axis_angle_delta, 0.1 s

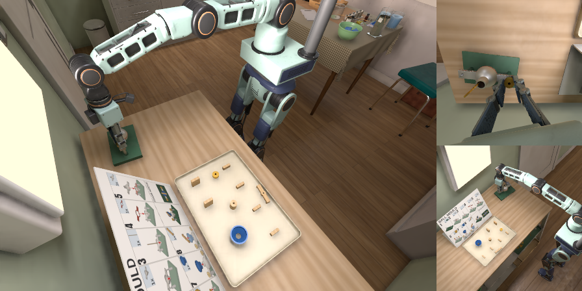R 753 70 103, 7 1 -100, -27 96 -1, 23. Base. Camera 698 635 695, -33 -49 -80, -85 53 3

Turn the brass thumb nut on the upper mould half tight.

position: 0.2 0.0 0.1; rotation: 0.08 0.00 -1.00 28.2; gripper: 0.0
base: 0.0 0.0 0.0
